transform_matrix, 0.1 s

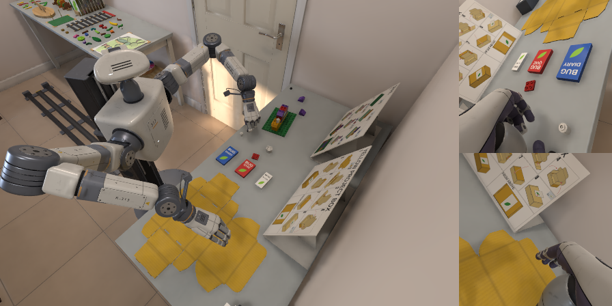R 463 -376 130, 0 0 -100, 100 0 0, 96, tips 15 -12 123, 21 106 124, 4 106 125, -13 107 122, -28 104 102. L 482 203 50, 1 0 -100, -43 90 0, 17, tips 17 -24 106, 17 -69 107, 6 -43 74, -10 -40 66, -21 -39 59. Base. Camera 614 -660 930, -16 61 -78, 97 24 -2
right matrix: -0.002 1.000 -0.001 0.463 1.000 0.002 0.002 -0.376 0.002 -0.001 -1.000 0.130; gripper: 0.096; thumb: 0.015 -0.012 0.123; index: 0.021 0.106 0.124; middle: 0.004 0.106 0.125; ring: -0.013 0.107 0.122; little: -0.028 0.104 0.102
left matrix: -0.905 -0.426 0.012 0.482 -0.426 0.905 0.001 0.203 -0.011 -0.005 -1.000 0.050; gripper: 0.017; thumb: 0.017 -0.024 0.106; index: 0.017 -0.069 0.107; middle: 0.006 -0.043 0.074; ring: -0.010 -0.040 0.066; little: -0.021 -0.039 0.059
base: 0.000 0.000 0.000

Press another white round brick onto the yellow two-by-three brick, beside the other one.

right matrix: -0.001 1.000 -0.001 0.463 1.000 0.001 0.002 -0.377 0.002 -0.001 -1.000 0.130
left matrix: -0.940 -0.341 0.002 0.459 -0.341 0.940 0.000 0.193 -0.002 -0.001 -1.000 0.033; gripper: 0.018; index: 0.017 -0.070 0.107; middle: 0.006 -0.044 0.074
